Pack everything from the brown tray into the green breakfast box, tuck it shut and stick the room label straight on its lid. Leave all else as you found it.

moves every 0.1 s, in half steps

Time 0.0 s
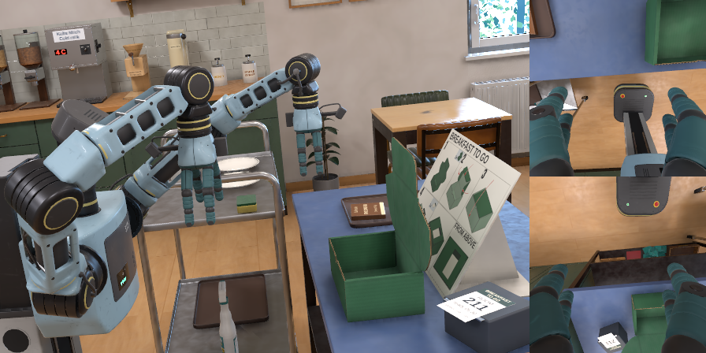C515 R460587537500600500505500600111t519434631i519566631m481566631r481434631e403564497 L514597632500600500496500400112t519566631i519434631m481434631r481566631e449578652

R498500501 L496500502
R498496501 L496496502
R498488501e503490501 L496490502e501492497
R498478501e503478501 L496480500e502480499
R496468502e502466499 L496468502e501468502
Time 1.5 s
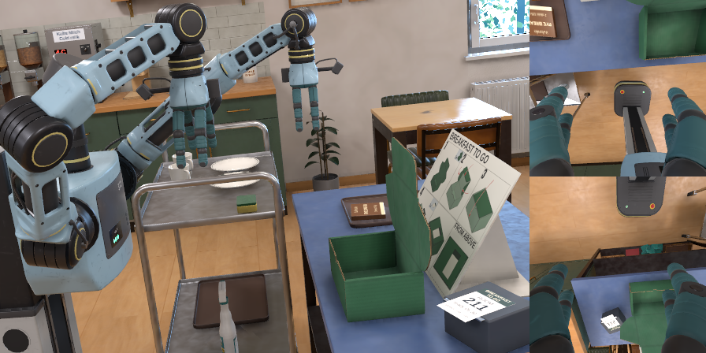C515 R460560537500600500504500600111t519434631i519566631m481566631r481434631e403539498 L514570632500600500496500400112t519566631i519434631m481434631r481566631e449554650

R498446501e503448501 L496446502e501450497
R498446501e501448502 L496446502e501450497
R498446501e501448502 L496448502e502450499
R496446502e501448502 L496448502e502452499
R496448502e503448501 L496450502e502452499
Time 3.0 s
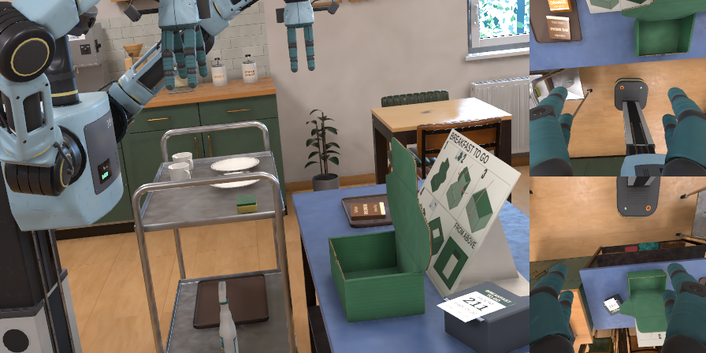C515 R460527537500600500505500600111t519434631i519566631m481566631r481434631e403504497 L514538632500600500496500400112t519566631i519434631m481434631r481566631e449519652

hold
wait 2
R497498503502498499500
R498502510507490501500
R499508518516480501500e505506491
R500512529527470501500e504510485
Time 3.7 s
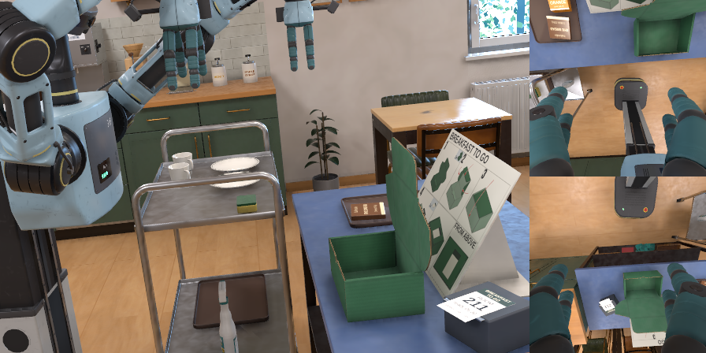C515 R461528539499600505499495600111t519434631i519566631m481566631r481434631e404505496 L514537632500600500496500400112t519566631i519434631m481434631r481566631e449518652

R501512539539460498500e502516479
R501510550550450494500e503522474
R501504559561444489500e505528467
R500494566571440482500e505532463
R502482572583438475500e503538459
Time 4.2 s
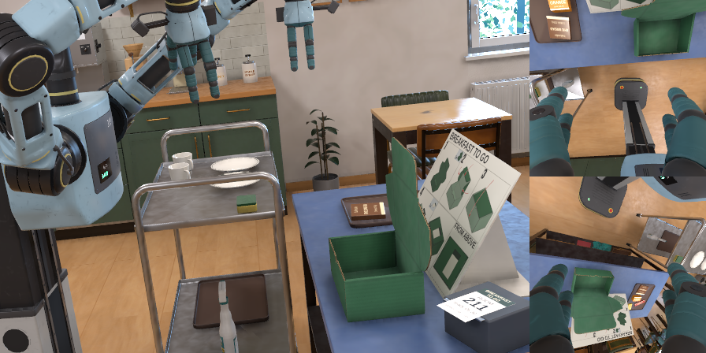C515 R461530551496591542461460583111t519434631i519566631m481566631r481434631e404509490 L514537632500600500496500400112t519566631i519434631m481434631r481566631e449518652

R506464570593442463500e503544454
R512444563602452455500e501550451
R523424549609466445500e499556450
R537410527612484437500e497564451
R554400497609506432500e494570450
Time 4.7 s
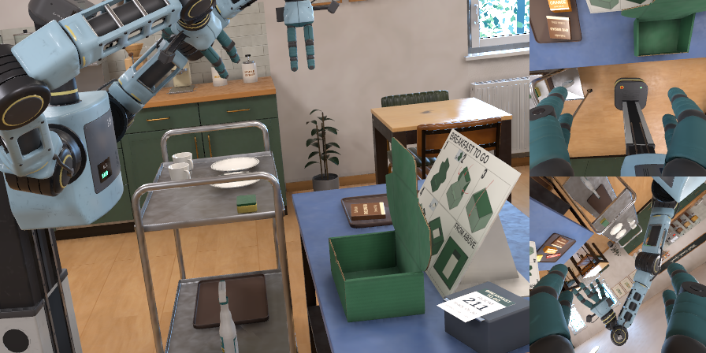C515 R466516565496537593420443520111t519434631i519566631m481566631r481434631e404520480 L514537632500600500496500400112t519566631i519434631m481434631r481566631e449518653

R574404464604530434500e491576451
R593420430596554440500e487580453
R610450399581576451500e482584457
R621492376562592467500e480588461
R623542361541598488500e475592465
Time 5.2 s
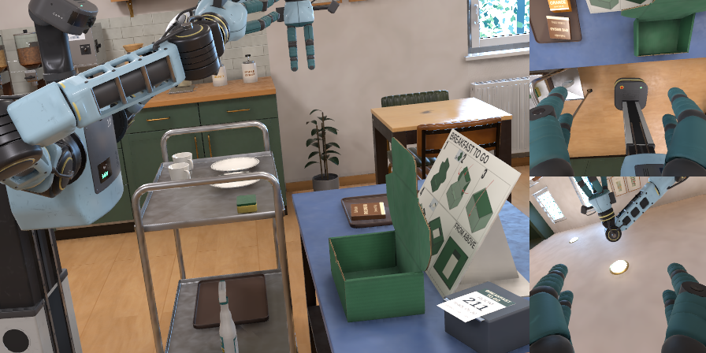C515 R488499549536465586408471527111t519434631i519566631m481566631r481434631e401537470 L514537632500600500496500400112t519566631i519434631m481434631r481566631e449518653

R615596363518598509500e474592472
R598646378496588529500e470588479
R568688404477572546500
R534714436462548555500
R496722469453524559500
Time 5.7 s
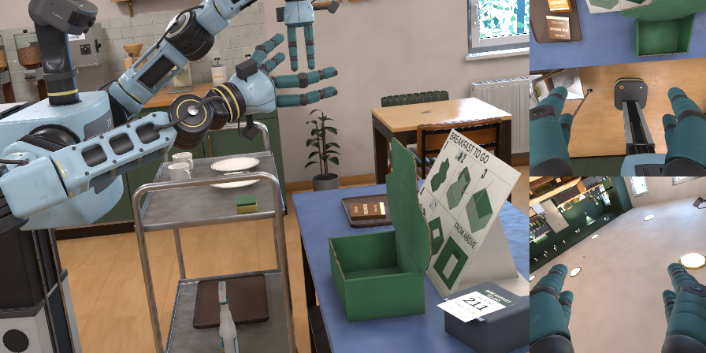C515 R510532522586481548448461576111t519434631i519566631m481566631r481434631e394558466 L514537632500600500496500400112t519566631i519434631m481434631r481566631e449518653

R461718507448496559500
R428700540449470552500
R415670535450458541500
R419640500447456529500
R426614468448456517500e466548513
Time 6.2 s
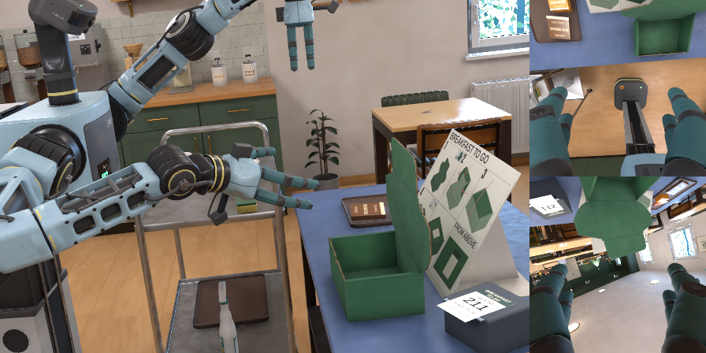C515 R496577524575532558447475581111t519434631i519566631m481566631r481434631e384575467 L514537632500600500496500400112t519566631i519434631m481434631r481566631e449518652

R429596456453454508500e471538513
R426580459462454504500e471534513
R425566466471454500500e474530514
R429552476478456499500
R436540481485460496500
